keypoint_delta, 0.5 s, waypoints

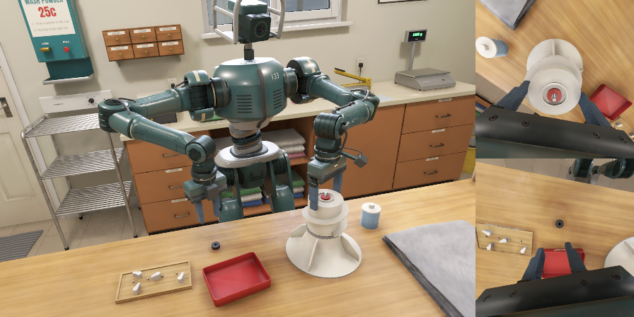R -121 520 734, -2 100 1, 83 1 55, 40. L 209 478 725, 1 100 0, -76 1 -65, 94. Base. Camera 1508, -3 43 90, 100 7 0

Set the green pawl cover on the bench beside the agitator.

R499500501502500498502500498 L500486500507501506493501494 B500500500
